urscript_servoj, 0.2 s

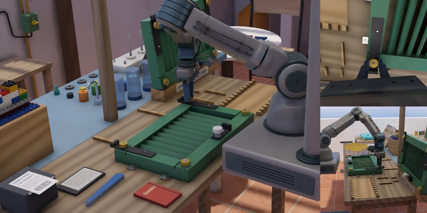R joints -37 58 -68 114 66 60 99, 510 -95 849, 0 0 -100, -27 96 0, 26. Torso joints 498. Base. Camera -571 1359 1608, 59 -70 -40, -78 -62 -6
servoj([-0.6382, 1.0143, -1.1847, 1.9943, 1.1557, 1.0394, 1.7341])
rq_move(195)
set_torso([0.498])
set_base([0.000, 0.000, 0.0000])

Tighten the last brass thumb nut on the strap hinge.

servoj([-0.6333, 1.0047, -1.1719, 1.9946, 1.1471, 1.0266, 1.6621])
rq_move(172)
set_base([0.000, 0.000, -0.0004])
